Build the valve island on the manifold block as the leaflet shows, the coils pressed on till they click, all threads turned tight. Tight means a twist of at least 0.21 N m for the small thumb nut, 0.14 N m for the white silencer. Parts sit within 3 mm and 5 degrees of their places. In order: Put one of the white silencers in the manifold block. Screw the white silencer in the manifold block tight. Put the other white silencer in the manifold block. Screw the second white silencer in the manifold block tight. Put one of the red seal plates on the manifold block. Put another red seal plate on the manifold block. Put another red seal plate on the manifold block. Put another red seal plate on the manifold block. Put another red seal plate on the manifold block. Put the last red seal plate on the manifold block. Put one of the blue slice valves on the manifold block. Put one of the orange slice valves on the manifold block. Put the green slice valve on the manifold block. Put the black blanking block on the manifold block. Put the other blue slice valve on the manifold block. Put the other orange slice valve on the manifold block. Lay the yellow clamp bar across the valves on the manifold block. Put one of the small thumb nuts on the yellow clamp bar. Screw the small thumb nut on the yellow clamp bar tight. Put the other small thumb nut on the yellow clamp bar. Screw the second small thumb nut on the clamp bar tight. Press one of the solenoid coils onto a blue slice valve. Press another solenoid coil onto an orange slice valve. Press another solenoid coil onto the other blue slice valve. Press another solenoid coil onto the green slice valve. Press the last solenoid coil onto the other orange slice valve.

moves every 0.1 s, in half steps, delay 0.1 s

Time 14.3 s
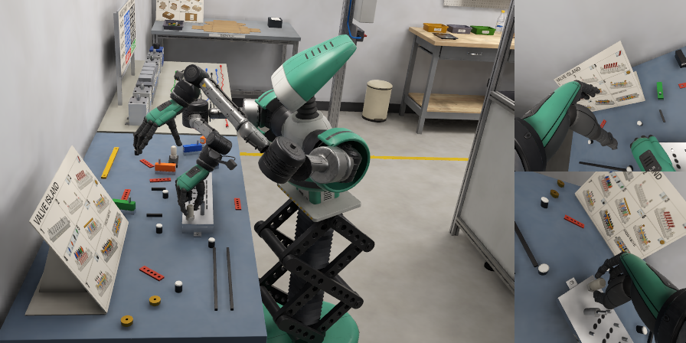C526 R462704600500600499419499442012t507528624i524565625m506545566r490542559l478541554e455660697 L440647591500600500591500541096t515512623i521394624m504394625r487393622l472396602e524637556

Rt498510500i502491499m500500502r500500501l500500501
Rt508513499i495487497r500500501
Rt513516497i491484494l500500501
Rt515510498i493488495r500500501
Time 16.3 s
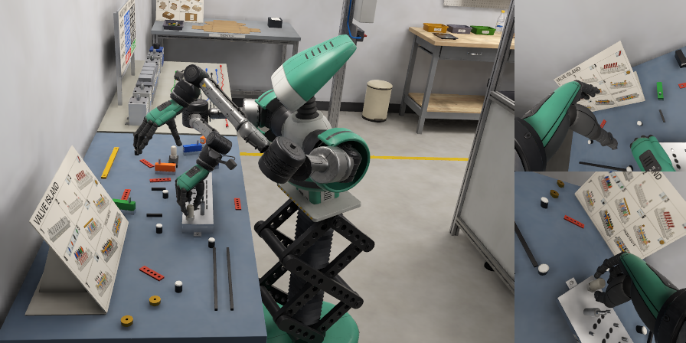C526 R462704600500600499419499442010t504529624i526563625m506545569r490542562l478541556e456660697 L440647591500600500591500541096t515512623i521394624m504394625r487393622l472396602e525637556

Rt505512499i498489498
Rt512515497i492485495
Rt513515497i492484494
Rt514510498i494488495
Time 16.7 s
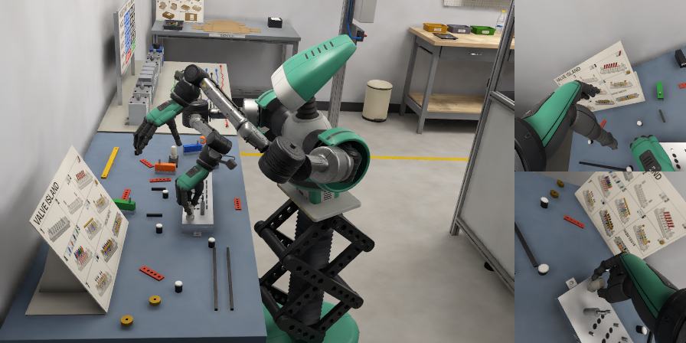C526 R462704600500600499419499442000t503537623i527556625m506545569r490542562l478541556e456660697 L440647591500600500591500541096t515512623i521394624m504394625r487393622l472396602e524637556

Rt515510498i495488495
Rt515511497i494488494
Rt515513496
Rt514515494i495486493
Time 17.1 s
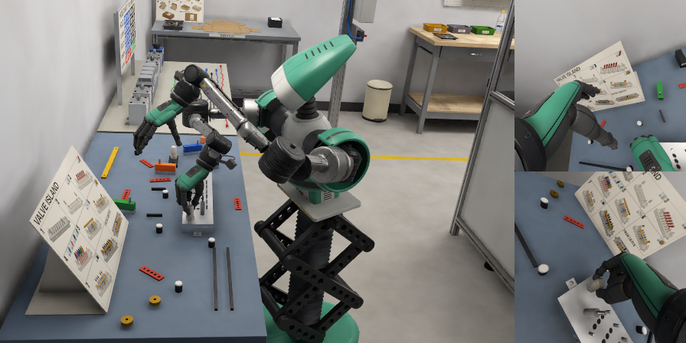C526 R462704600500600499419499442003t506534624i524559625m506545569r490542562l478541556e455660697 L440647591500600500591500541096t515512623i521394624m504394625r487393622l472396602e524637556

Rt513517493i496484493
hold
hold
Rt509519493
